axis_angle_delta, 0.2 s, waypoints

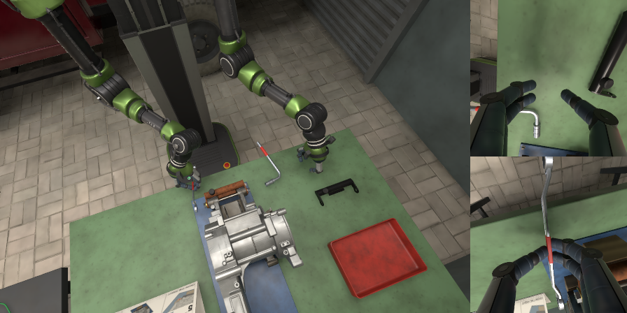R 447 -57 828, 34 11 -93, 10 98 15, 0, tips 0 -7 142, 12 9 145, -12 9 144. L 523 399 855, 0 0 -100, 99 14 0, 38, tips 0 28 146, 12 -27 147, -12 -27 147. Base. Camera 789 48 1682, -43 10 -90, 33 94 -5

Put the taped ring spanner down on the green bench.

right position: -0.7 -1.2 2.5; rotation: -0.32 0.69 0.65 6.9; thumb: 0.0 1.8 -1.0; index: 0.0 -1.8 -0.9; middle: 0.0 -1.8 -0.9
left position: 0.0 0.0 0.0; gripper: 3.8; thumb: 0.0 0.0 0.0; index: 0.0 -0.1 0.0; middle: 0.0 0.0 0.0
base: 0.0 0.0 0.0
